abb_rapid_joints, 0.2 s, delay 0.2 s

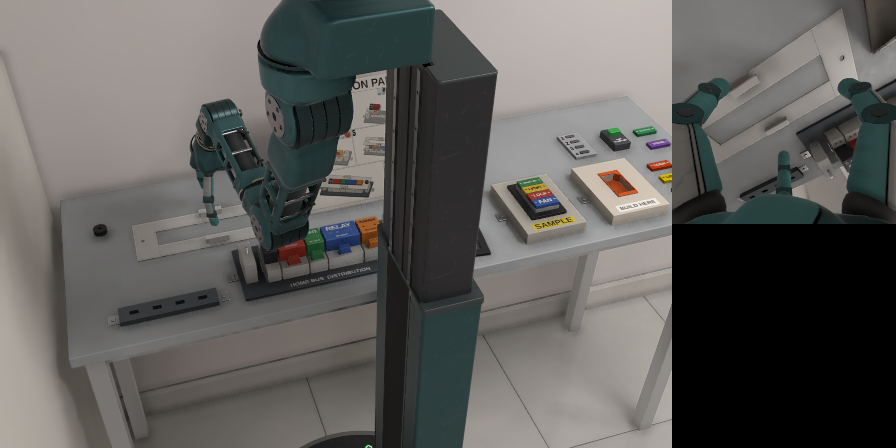R joints 78 19 96 5 -79 161, 167 -447 83, -14 1 -99, -49 87 7, 135, tips 0 -76 153, 65 38 153, -66 38 153. Torso joints 766. Base. Camera 316 968 1159, -21 -74 -64, -96 29 -2
MoveAbsJ [77.6,18.6,96.2,4.8,-78.9,160.9], vmax, fine, tool0;
g_MoveTo 134.9;
Set_thumb [0.0,-75.8,152.7];
Set_index [65.5,37.8,153.0];
Set_middle [-65.7,37.9,152.8];
Set_torso [766.0];
Set_base [0.0,0.0,0.0];

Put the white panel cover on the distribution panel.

MoveAbsJ [77.5,17.3,92.2,5.0,-73.2,160.3], vmax, fine, tool0;
g_MoveTo 135.3;
Set_thumb [0.0,-75.6,152.7];
Set_index [65.8,37.9,152.9];
Set_middle [-66.0,38.0,152.7];
